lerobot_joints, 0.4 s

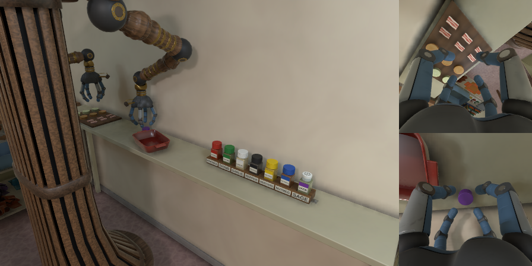R joints -3 72 -114 81 74 -64 52, 532 195 926, 0 0 -100, 77 64 0, 70, tips 0 -44 179, 45 0 179, 0 45 179, -45 0 179. L joints -74 -56 82 112 56 -96 97, 439 594 1034, 1 0 -100, 0 -100 0, 75, tips 0 47 179, 47 0 179, 0 -47 179, -47 0 179. Torso joints 575. Base. Camera -477 -1111 1531, 71 59 -39, 64 -77 1
{"right_j1.pos": -3.5, "right_j2.pos": 71.8, "right_j3.pos": -113.7, "right_j4.pos": 80.6, "right_j5.pos": 74.0, "right_j6.pos": -64.4, "right_j7.pos": 52.1, "right_grip.pos": 36, "right_thumb_x.pos": 0.0, "right_thumb_y.pos": -44.3, "right_thumb_z.pos": 179.0, "right_index_x.pos": 44.9, "right_index_y.pos": -0.4, "right_index_z.pos": 179.0, "right_middle_x.pos": -0.2, "right_middle_y.pos": 45.4, "right_middle_z.pos": 178.5, "right_ring_x.pos": -44.8, "right_ring_y.pos": 0.2, "right_ring_z.pos": 178.8, "left_j1.pos": -74.2, "left_j2.pos": -55.9, "left_j3.pos": 82.4, "left_j4.pos": 112.1, "left_j5.pos": 55.6, "left_j6.pos": -95.8, "left_j7.pos": 96.6, "left_grip.pos": 38, "left_thumb_x.pos": 0.0, "left_thumb_y.pos": 47.1, "left_thumb_z.pos": 179.1, "left_index_x.pos": 47.1, "left_index_y.pos": 0.0, "left_index_z.pos": 179.1, "left_middle_x.pos": 0.0, "left_middle_y.pos": -47.3, "left_middle_z.pos": 179.1, "left_ring_x.pos": -47.1, "left_ring_y.pos": 0.0, "left_ring_z.pos": 179.1, "t1.pos": 575.0, "forward.pos": 0.0, "left.pos": 0.0, "turn_left.pos": 0.0}

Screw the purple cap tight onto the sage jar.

{"right_j1.pos": -4.6, "right_j2.pos": 69.8, "right_j3.pos": -114.1, "right_j4.pos": 75.6, "right_j5.pos": 74.2, "right_j6.pos": -62.5, "right_j7.pos": 42.3, "right_grip.pos": 29, "right_thumb_x.pos": 0.0, "right_thumb_y.pos": -36.2, "right_thumb_z.pos": 178.9, "right_index_x.pos": 37.0, "right_index_y.pos": -0.4, "right_index_z.pos": 179.0, "right_middle_x.pos": -0.2, "right_middle_y.pos": 39.0, "right_middle_z.pos": 178.5, "right_ring_x.pos": -36.9, "right_ring_y.pos": 0.2, "right_ring_z.pos": 178.8, "left_j1.pos": -74.2, "left_j2.pos": -55.9, "left_j3.pos": 82.4, "left_j4.pos": 112.1, "left_j5.pos": 55.6, "left_j6.pos": -95.8, "left_j7.pos": 96.6, "left_grip.pos": 38, "left_thumb_x.pos": 0.0, "left_thumb_y.pos": 47.2, "left_thumb_z.pos": 179.1, "left_index_x.pos": 47.2, "left_index_y.pos": 0.0, "left_index_z.pos": 179.0, "left_middle_x.pos": 0.0, "left_middle_y.pos": -47.4, "left_middle_z.pos": 179.1, "left_ring_x.pos": -47.2, "left_ring_y.pos": 0.0, "left_ring_z.pos": 179.0, "t1.pos": 575.0, "forward.pos": 0.0, "left.pos": 0.0, "turn_left.pos": 0.0}
